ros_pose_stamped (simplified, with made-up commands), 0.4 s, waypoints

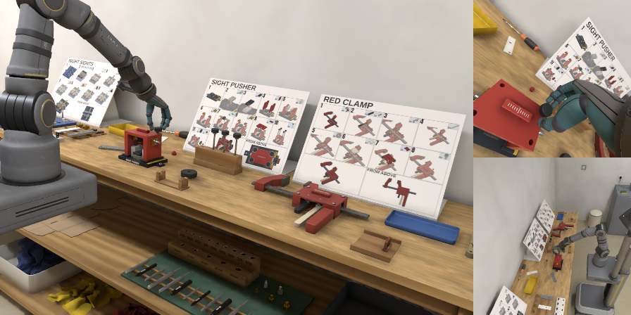R 495 12 123, -1 -1 -100, 98 -17 -1, 30, tips 12 18 105, 20 61 106, 5 60 105. Base. Camera -444 -924 422, 80 53 -28, 57 -82 7
pose: {position: {x: 0.4950, y: 0.0120, z: 0.1231}, orientation: {x: -0.766, y: -0.643, z: 0.007, w: 0.002}}
gripper: {position: 0.0296}
thumb: {thumb_x: 0.0123, thumb_y: 0.0180, thumb_z: 0.1047}
index: {index_x: 0.0197, index_y: 0.0606, index_z: 0.1055}
middle: {middle_x: 0.0052, middle_y: 0.0598, middle_z: 0.1053}
base: {forward: 0.0000, left: 0.0000, turn_left: 0.000}

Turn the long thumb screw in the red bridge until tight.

pose: {position: {x: 0.4948, y: 0.0112, z: 0.1236}, orientation: {x: -0.566, y: -0.824, z: 0.005, w: 0.002}}
thumb: {thumb_x: 0.0123, thumb_y: 0.0174, thumb_z: 0.1047}
middle: {middle_x: 0.0052, middle_y: 0.0599, middle_z: 0.1052}
base: {forward: -0.0001, left: 0.0003, turn_left: 0.000}
